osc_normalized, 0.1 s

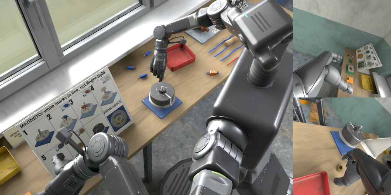R 437 -301 15, 1 0 -100, -33 95 0, 45, tips 15 6 125, 15 88 125, 6 44 74, -10 40 65, -21 39 59. L 377 479 462, 76 -1 -65, 11 -98 14, 96, tips 15 12 123, 21 -106 124, 4 -106 125, -13 -107 122, -28 -104 102. Base. Camera -7 601 1237, 30 -50 -81, -87 -49 -2

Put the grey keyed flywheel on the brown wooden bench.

[0.003, -0.003, 0.063, 0.000, 0.000, 0.000, 0.07, 0.000, 0.000, 0.000, 0.000, 0.000, 0.000, 0.000, 0.000, 0.000, 0.000, 0.000, 0.000, 0.000, 0.000, 0.000, 0.002, 0.000, -0.001, 0.000, 0.000, 0.000, -1.00, 0.000, 0.000, 0.000, 0.000, 0.000, 0.000, 0.000, 0.000, 0.000, 0.000, 0.000, 0.000, 0.000, 0.000, 0.000, 0.000, 0.000, 0.000]
